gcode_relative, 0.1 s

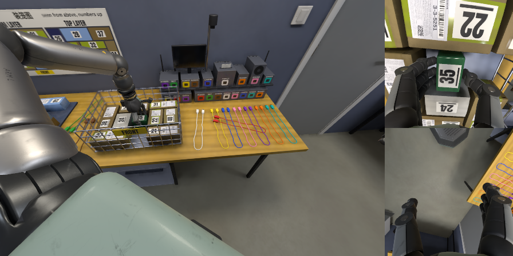R 439 -304 395, 0 0 -100, 48 88 0, 126, tips 0 -75 145, 23 74 147, 0 74 147, -23 74 147. L 454 549 77, 2 -1 -100, -82 -57 -1, 46, tips 0 33 145, 23 -31 147, 0 -31 147, -23 -31 147. Base. Head 29 49. Camera 123 39 614, 58 32 -75, 48 -88 0

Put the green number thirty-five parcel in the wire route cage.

T2 G91 G1 X0.0 Y0.0 Z0.0 A0.0 B0.0 C0.0 S47.0
